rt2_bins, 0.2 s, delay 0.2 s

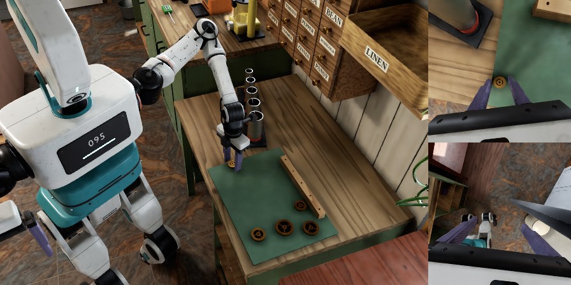R 300 -310 396, -1 0 -100, -22 -97 0, 128. L 226 443 27, 0 0 -100, 99 -12 0, 49. Base. Camera 852 -265 1128, -49 48 -72, 71 70 -2

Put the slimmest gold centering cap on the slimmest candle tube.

0 128 128 128 128 128 128 0 128 128 128 128 128 128 199 128 128 128
